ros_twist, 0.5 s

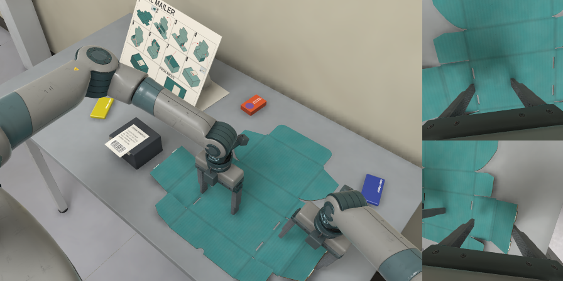R 590 -207 52, 0 24 -97, 2 -97 -24, 105. L 586 64 15, 0 0 -100, 2 -100 0, 104. Base. Camera 70 -372 1038, 49 44 -75, 66 -75 -1

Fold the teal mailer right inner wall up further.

right_twist: {linear: {x: -0.003, y: 0.115, z: 0.028}, angular: {x: 0.15, y: 0.01, z: 0.00}}
right_gripper: {position: 0.104}
left_twist: {linear: {x: 0.001, y: 0.000, z: -0.001}, angular: {x: 0.00, y: 0.00, z: 0.00}}
left_gripper: {position: 0.104}
cmd_vel: {linear: {x: 0.000, y: 0.000}, angular: {z: 0.000}}
